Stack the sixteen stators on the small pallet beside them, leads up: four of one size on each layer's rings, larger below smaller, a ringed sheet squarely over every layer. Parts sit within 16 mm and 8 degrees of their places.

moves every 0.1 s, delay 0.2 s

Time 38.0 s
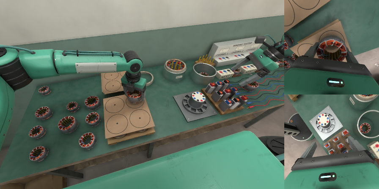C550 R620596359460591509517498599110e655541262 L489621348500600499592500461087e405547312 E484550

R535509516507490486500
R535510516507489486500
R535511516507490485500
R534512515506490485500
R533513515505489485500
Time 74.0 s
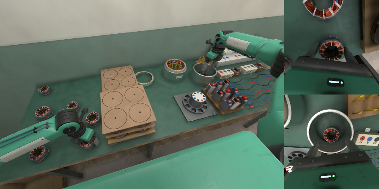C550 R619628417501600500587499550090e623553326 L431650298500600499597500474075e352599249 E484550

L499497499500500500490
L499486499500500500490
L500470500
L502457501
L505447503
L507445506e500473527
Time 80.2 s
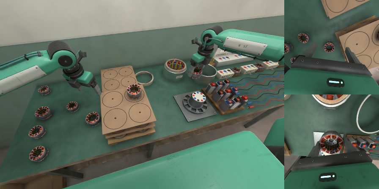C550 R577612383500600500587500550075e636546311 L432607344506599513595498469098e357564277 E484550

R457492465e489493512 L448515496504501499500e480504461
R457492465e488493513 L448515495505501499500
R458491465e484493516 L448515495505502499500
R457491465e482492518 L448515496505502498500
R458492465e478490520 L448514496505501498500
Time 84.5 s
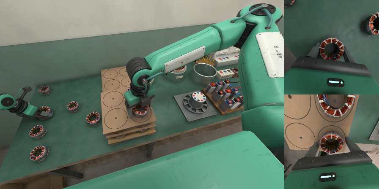C550 R497611320500600500587500550092e584533344 L355649340513594532593500462075e340574232 E484550

R501477499e503485495 L508481499500500500490e499492501
R503468502 L519470501
R508468508500500501500 L535467500
R514477518499501505500 L547470500
R518487529497503510500 L550474501
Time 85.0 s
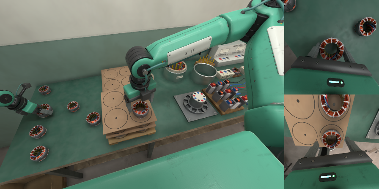C550 R498601321500600500587500550092e586528342 L361641340513594531593500462075e340572232 E484550

R520495535495503514460 L551476501
R520500536495504517460 L551475501
R519503535495504517460 L550476500e504497521
R517506534495504517467 L550476500e505496524
R514509535494504517500 L550476500e507498527
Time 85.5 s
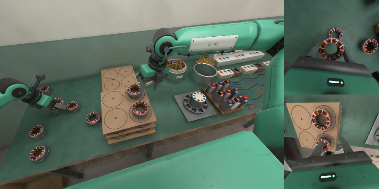C550 R507597338477597494587523544052e609536334 L387629340512594531593500462075e341571237 E484550

R512513535494504517500 L550476500e509499530
R508516535494504517500 L550477500e512498534
R505518534494504517500 L550476501e513498535
R501520533494503517500 L549476501e515497536
R498524531493503517500 L549476500e518496538
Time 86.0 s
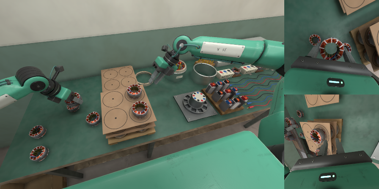C550 R513605360444582485575557533028e626553324 L417616341512594531593500462075e346569256 E484550

R495525529493503517500 L550477499e520493539
R492527527493503517500 L550476500
R489527526493503517500 L549477500
R487528524493503517500 L548478500
R484528522493502515500 L545483499
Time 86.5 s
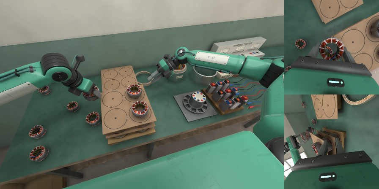C550 R511618374423560479556580521028e623565325 L441605341513594531593500462075e355566273 E484550

R480528519494502513500 L539493499
R478525513496501509500 L528504499
R478519505498501504500e476516510 L515513499
R483510500 L505513498
R491503498 L501506497
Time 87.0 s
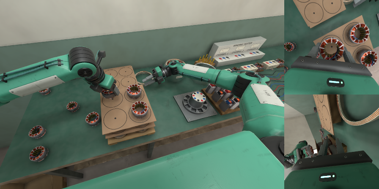C550 R500635385410537476536593509028e608585331 L462604341513594531593500462075e370566290 E484550

hold
hold
L499497499
hold
hold
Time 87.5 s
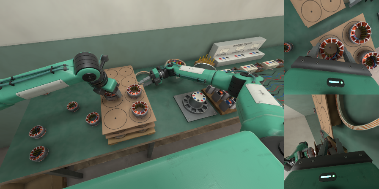C550 R498636385410538477537593509028e607586332 L463606341513594531593500462075e370567290 E484550

R499498498 L497497498
R499498498
R499498498
R499498498
hold
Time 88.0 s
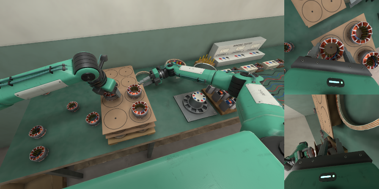C550 R498636385410538477537593509028e607586332 L462606341513594531593500462075e370567290 E484550

hold
L500503498501500500500
L500509497
L499511497e499504498
L500509497500501500500
L500504498
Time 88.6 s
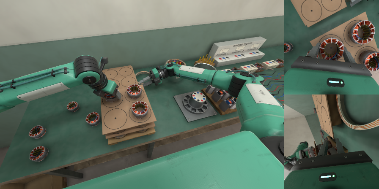C550 R498636385410538477537593509028e607586332 L462609341513594532593500462075e370569290 E484550

L500502499500500500517
hold
hold
hold
hold
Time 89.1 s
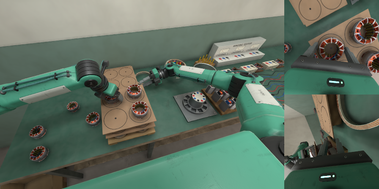C550 R498636385410538477537593509028e607586332 L462612341513594532592500462092e369570289 E484550

L499489498
L499474498
L498466498
L497466498
L486473494
L474483489500500500506
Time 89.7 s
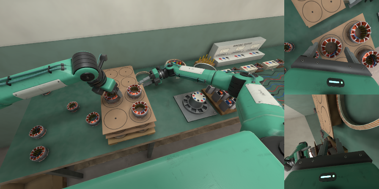C550 R498636385410538476537593509028e607586332 L462603341513594532592500462092e369566290 E484550

L463493485e472496470
L456498483
L455507482
L459517483
L468528487
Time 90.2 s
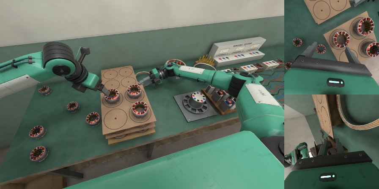C550 R498636385410538477537593509028e607586332 L444596334513594532592500462098e354563273 E484550

L478538491
L486545494
L493547496e497519488
L498546497e500517494
L500542498
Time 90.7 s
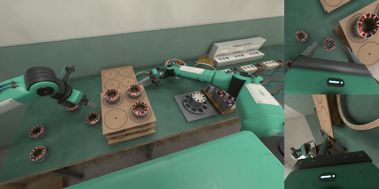C550 R498636385410538477537593509028e607586332 L431615330513594532592500462098e348572259 E484550

L500535499
L500528499
L500515499
L500505499
hold
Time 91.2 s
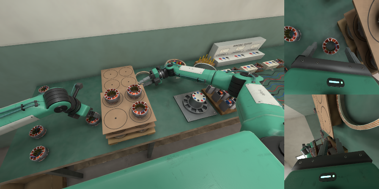C550 R498636385410538477537593509028e607586332 L430634329513594532592500462098e348579257 E484550

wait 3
L501499499
L502499499
hold
hold
L499510499
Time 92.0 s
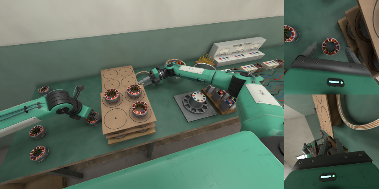C550 R498636385410538477537593509028e607586332 L431636329513594532592500462098e349580257 E484550

L499522499
L499527499
L499525499
L500518499
L500511499
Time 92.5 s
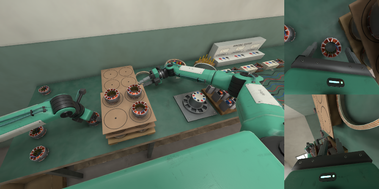C550 R498636385410538477537593509028e607586332 L430644329513594532592500462098e349583256 E484550

hold
hold
L501499499500500500460
L500499499500500500460
L500499499500500500460
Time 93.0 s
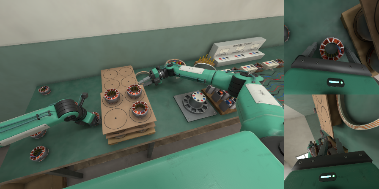C550 R498636385410538477537593509028e607586332 L430649330513594532592500462098e350586256 E484550

L500499499500500500490
L500497499500500500490
L500485499500500500490e498492502
L500470499e496485503
L500456500e496480504
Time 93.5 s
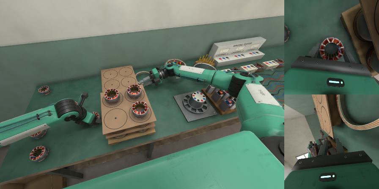C550 R498636385410538477537593509028e607586332 L430649329513594531592500462075e350586256 E484550

L500447499e496478504
L501444499e496476505
L503445498e498478507
L507446498e500479510
L513448495e504479515
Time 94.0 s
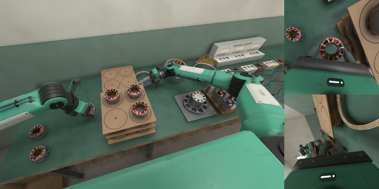C550 R498636385410538476537593509028e607586332 L431624329513594531592500462075e348575258 E484550

L521452492e508481521
L530459488e511483526
L539470485e516487532
L545481482e522492537
L547490481e529496540
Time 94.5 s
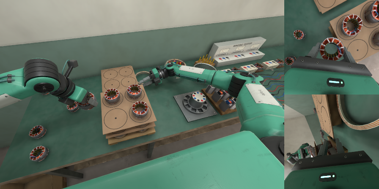C550 R498636385410538476537593509028e607586332 L442600325513594532592500462075e351565267 E484550

L547497481e530498539
L542506483e530503534
L534514485e525510526
L520518490e515512514
L508517494
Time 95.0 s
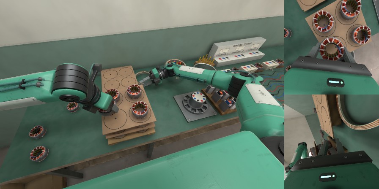C550 R498636385410538476537593509028e607586332 L466600315513594531592500462075e366563287 E484550

L502510497
hold
hold
hold
L499504497501500500500
R498500498 L499510496
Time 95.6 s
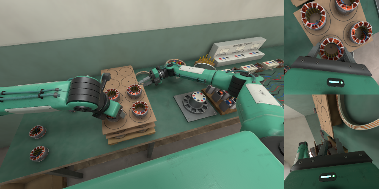C550 R498636385410538477537593509028e607586332 L470606314513594531592500462075e371567291 E484550

R491504496 L500510496
R484508494501499501500 L500507497
R480509494 L499504499
R481508494500500500500 L499502499500500499517
R486505495
